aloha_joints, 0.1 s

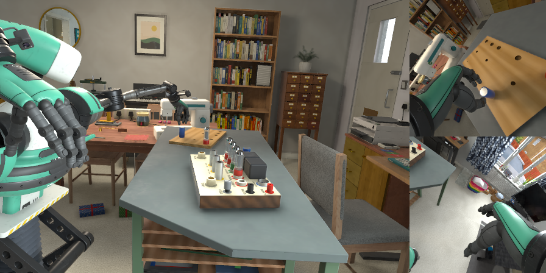R joints 137 92 -72 128 -79 103 -142, 343 -328 286, 1 0 -100, 100 0 1, 96, tips 15 -12 123, 21 106 124, 4 106 125, -13 107 122, -28 104 102. L joints 81 97 -61 47 73 -64 21, 290 874 102, 0 -1 -100, -35 -94 1, 37, tips 15 -21 124, 24 -72 125, 6 -73 125, -10 -40 66, -22 -39 60. Torso joints 198. Base. Camera 643 -729 433, -13 96 -24, 99 15 5
[1.410, 1.702, -1.061, 0.818, 1.271, -1.120, 0.374, 0.38, 0.015, -0.021, 0.124, 0.024, -0.072, 0.125, 0.006, -0.073, 0.125, -0.010, -0.040, 0.066, -0.022, -0.039, 0.060, 2.383, 1.597, -1.250, 2.231, -1.385, 1.805, -2.487, 1.00, 0.015, -0.012, 0.123, 0.021, 0.106, 0.124, 0.004, 0.106, 0.125, -0.013, 0.107, 0.122, -0.028, 0.104, 0.102, 0.198, 0.000, 0.000, 0.000]

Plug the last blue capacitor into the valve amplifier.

[1.405, 1.706, -1.073, 0.824, 1.280, -1.108, 0.381, 0.38, 0.015, -0.021, 0.124, 0.024, -0.072, 0.125, 0.007, -0.072, 0.125, -0.010, -0.040, 0.066, -0.021, -0.039, 0.060, 2.383, 1.596, -1.250, 2.231, -1.385, 1.805, -2.487, 1.00, 0.015, -0.012, 0.123, 0.021, 0.106, 0.124, 0.004, 0.106, 0.125, -0.013, 0.107, 0.122, -0.028, 0.104, 0.102, 0.198, 0.000, 0.000, 0.000]
